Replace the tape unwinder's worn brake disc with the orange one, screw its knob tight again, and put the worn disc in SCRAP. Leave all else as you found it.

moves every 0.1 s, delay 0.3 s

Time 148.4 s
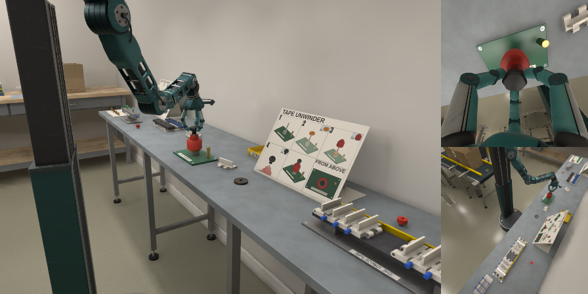C517 R467592625499600500474500403039t500473652i524514652m476514652e435549549

R500499499500498500500t500499500i499500500m501500500
R500499499500496500500i501500500m499500500
R500500500500494500500t500499500i501501500m499501500
R500500500500482500500t500499500i502501500m498501500
R500500499500463500500t500497500i502501500m498501500
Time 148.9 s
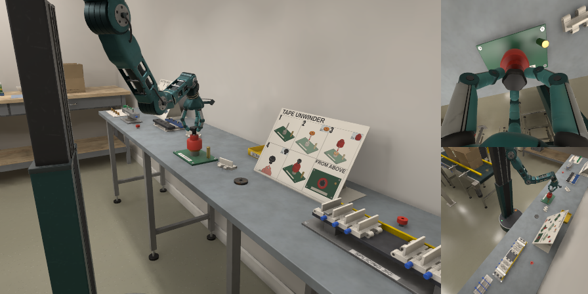C517 R467592624500600500476500403042t500471653i525514652m474515653e435549549

R500500499500449500500i502501500
R501500500500445500500
R501500501500444501500
R501500501500444501500
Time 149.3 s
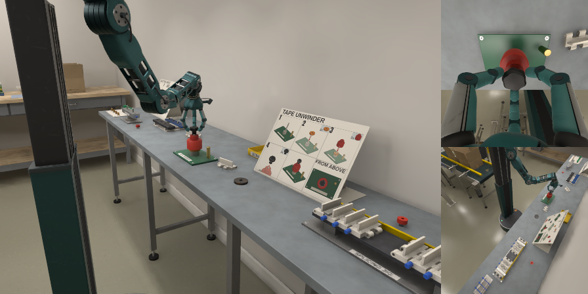C517 R467592624500600500512500401047t500468653i527516652m472516653e437548549

R501500500500444501500
R500500500500445500500
R500499500500450501500
R499499501500458501500
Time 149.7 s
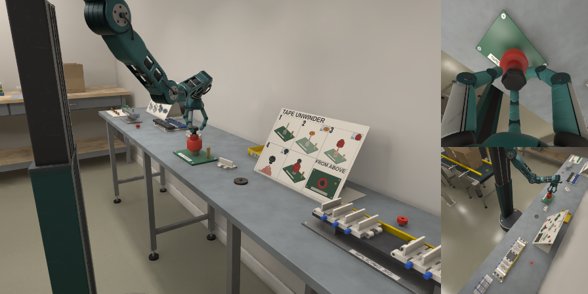C517 R467592624500600500579500439049t500467653i528516652m472516653e445540556

R500499501500464500500
R500500500500471500500
R500499499500484500500
hold
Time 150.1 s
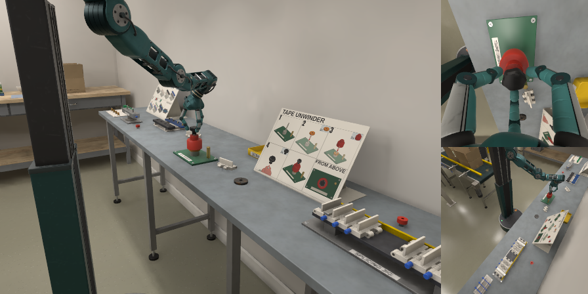C517 R467592624500600500600500501049t500467653i528516652m472516653e451526567

hold
R500500500
hold
hold
